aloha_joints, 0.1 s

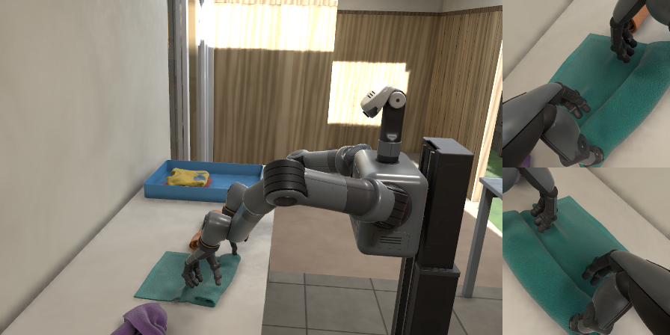R joints 57 55 -70 113 53 -68 68, 548 -85 854, -26 4 -96, 96 14 -25, 62, tips 16 8 123, 27 86 124, 6 86 125, -16 86 121. L joints 104 52 -124 108 78 -29 61, 567 86 854, -27 4 -96, -88 39 26, 61, tips 17 -8 124, 27 -85 125, 6 -85 125, -16 -85 121. Torso joints 628. Base. Camera 321 1264 1605, 10 -95 -30, -99 -11 3
[1.814, 0.899, -2.163, 1.883, 1.363, -0.510, 1.069, 0.63, 0.017, -0.008, 0.124, 0.027, -0.085, 0.125, 0.006, -0.085, 0.125, -0.016, -0.085, 0.121, 0.986, 0.966, -1.226, 1.976, 0.918, -1.192, 1.181, 0.64, 0.016, 0.008, 0.123, 0.027, 0.086, 0.124, 0.006, 0.086, 0.125, -0.016, 0.086, 0.121, 0.628, 0.000, 0.000, 0.000]

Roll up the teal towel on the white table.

[1.726, 0.998, -2.133, 1.992, 0.920, -0.538, 1.361, 0.73, 0.017, -0.002, 0.124, 0.028, -0.092, 0.125, 0.006, -0.092, 0.125, -0.017, -0.092, 0.121, 0.939, 1.000, -1.260, 2.075, 0.709, -1.182, 1.288, 0.72, 0.017, 0.003, 0.123, 0.028, 0.091, 0.124, 0.006, 0.091, 0.125, -0.017, 0.091, 0.121, 0.628, 0.000, 0.000, 0.000]
